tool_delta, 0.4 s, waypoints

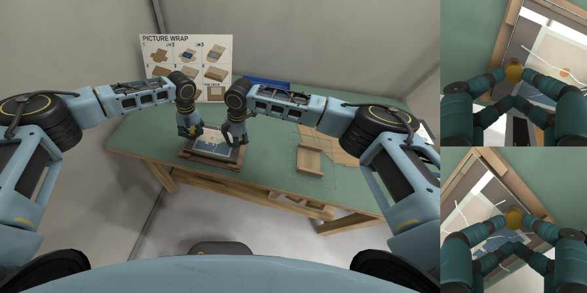R 52 505 372, 0 100 0, 54 0 -84, 16, tips 18 -16 129, 19 16 130, -19 5 126, -19 -5 126. L -112 507 410, 0 100 0, 100 0 9, 16, tips 18 16 130, 19 -16 131, -19 -4 126, -19 5 126. Base. Head 0 55. Camera 575, 0 82 57, 100 0 0

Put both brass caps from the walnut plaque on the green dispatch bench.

R499503494500500484486t501529483i500457467m500471475r500529476 L500503494500500484485t500471483i499543466m500529476r500471477 B500500500 E500499
